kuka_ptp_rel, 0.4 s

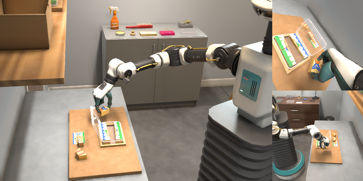R joints -3 71 93 72 -54 -2, 432 -550 98, -7 -1 -100, 99 8 -7, 27, tips 15 17 125, 15 75 126, 6 44 66, -10 42 59, -21 40 54. Torso joints 395. Base. Camera 1057 676 952, -49 -73 -48, -84 54 4

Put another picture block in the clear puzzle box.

PTP_REL {A1 6.30, A2 -3.64, A3 -2.20, A4 7.38, A5 -8.31, A6 -20.57}
GRIP(12.3)
